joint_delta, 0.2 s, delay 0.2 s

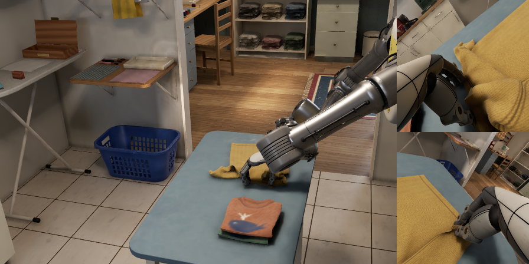R joints 27 42 -72 119 1 -108 132, 503 -229 829, 18 1 -98, 57 -81 10, 0, tips 17 40 135, 26 54 136, 7 55 136, -11 51 132. L joints 56 36 -101 114 11 -82 115, 524 60 816, 2 0 -100, -100 -8 -2, 63, tips 12 -12 134, 24 -91 135, 7 -91 135, -11 -92 131. Torso joints 807. Base. Camera 218 1484 1703, 32 -85 -42, -94 -32 -5

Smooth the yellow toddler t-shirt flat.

R500500500500501500500500t505541479i493477488m499488493r500501500 L485517497523492468532501t500500500i500500500m500500500r500500500 B500500500
